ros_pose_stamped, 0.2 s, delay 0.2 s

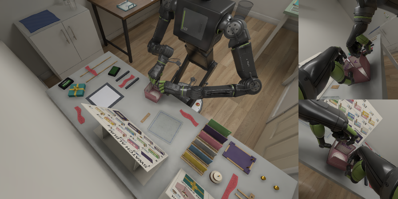R 423 0 58, 18 3 -98, 98 10 18, 0, tips 15 35 106, 20 47 106, 6 45 62, -10 43 56, -22 42 51. L 447 64 81, 31 -60 -74, -32 66 -68, 32, tips 16 -14 108, 16 -79 109, 6 -44 74, -10 -40 66, -22 -39 60. Base. Camera 888 420 838, -38 -39 -84, -70 72 -3
right_pose: {position: {x: 0.4225, y: 0.0000, z: 0.0580}, orientation: {x: 0.666, y: 0.740, z: 0.070, w: 0.058}}
right_gripper: {position: 0.0000}
right_thumb: {thumb_x: 0.0149, thumb_y: 0.0348, thumb_z: 0.1058}
right_index: {index_x: 0.0200, index_y: 0.0473, index_z: 0.1057}
right_middle: {middle_x: 0.0064, middle_y: 0.0449, middle_z: 0.0625}
right_ring: {ring_x: -0.0099, ring_y: 0.0431, ring_z: 0.0558}
right_little: {little_x: -0.0217, little_y: 0.0418, little_z: 0.0510}
left_pose: {position: {x: 0.4472, y: 0.0645, z: 0.0805}, orientation: {x: -0.211, y: 0.907, z: -0.353, w: 0.089}}
left_gripper: {position: 0.0318}
left_thumb: {thumb_x: 0.0158, thumb_y: -0.0145, thumb_z: 0.1079}
left_index: {index_x: 0.0160, index_y: -0.0789, index_z: 0.1090}
left_middle: {middle_x: 0.0062, middle_y: -0.0437, middle_z: 0.0743}
left_ring: {ring_x: -0.0098, ring_y: -0.0402, ring_z: 0.0661}
left_little: {little_x: -0.0217, little_y: -0.0390, little_z: 0.0598}
base: {forward: 0.0000, left: 0.0000, turn_left: 0.000}

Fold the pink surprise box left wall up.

right_pose: {position: {x: 0.4238, y: 0.0010, z: 0.0532}, orientation: {x: 0.665, y: 0.741, z: 0.068, w: 0.057}}
right_thumb: {thumb_x: 0.0159, thumb_y: 0.0378, thumb_z: 0.1047}
right_index: {index_x: 0.0229, index_y: 0.0353, index_z: 0.0950}
right_middle: {middle_x: 0.0063, middle_y: 0.0447, middle_z: 0.0631}
right_ring: {ring_x: -0.0100, ring_y: 0.0434, ring_z: 0.0556}
right_little: {little_x: -0.0214, little_y: 0.0418, little_z: 0.0510}
left_pose: {position: {x: 0.4521, y: 0.0464, z: 0.0850}, orientation: {x: -0.214, y: 0.898, z: -0.372, w: 0.094}}
left_gripper: {position: 0.0657}
left_thumb: {thumb_x: 0.0126, thumb_y: 0.0116, thumb_z: 0.1232}
left_index: {index_x: 0.0155, index_y: -0.1053, index_z: 0.1239}
left_middle: {middle_x: 0.0062, middle_y: -0.0437, middle_z: 0.0744}
left_ring: {ring_x: -0.0104, ring_y: -0.0403, ring_z: 0.0656}
left_little: {little_x: -0.0212, little_y: -0.0387, little_z: 0.0593}
base: {forward: 0.0000, left: 0.0001, turn_left: 0.000}
